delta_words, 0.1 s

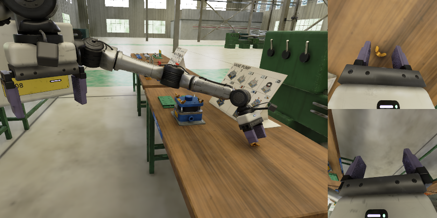R -203 125 349, 0 100 0, -72 0 -70, 94. L 386 390 719, 35 82 -45, -79 0 -61, 54. Camera 1256, 1 36 93, 100 -2 0

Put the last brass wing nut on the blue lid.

R right 0 L down 11 ccw 1
